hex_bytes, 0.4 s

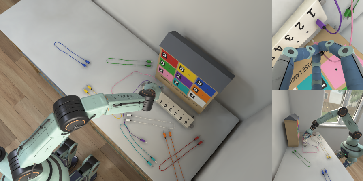R 115 1196 511, 25 77 58, 28 -64 72, 1, tips 0 -4 143, 10 3 145, -11 3 146. Base. Camera 1284, 1 92 38, 100 -1 0

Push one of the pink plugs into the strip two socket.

80379D8667D980283BF90800800800800800800800800800800800800
